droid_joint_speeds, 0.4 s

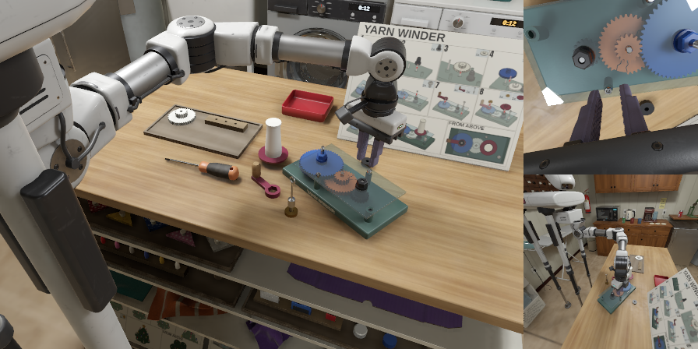R joints 1 93 92 82 87 89 124, 681 -391 919, 0 0 -100, 44 90 1, 22. Torso joints 656. Base. Camera -60 -451 1470, 71 29 -64, 37 -93 -1

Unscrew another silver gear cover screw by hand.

[0.07, -0.03, 0.01, -0.12, 0.02, -0.01, 1.35, 0.80, 0.000, 0.000, 0.000, 0.000]
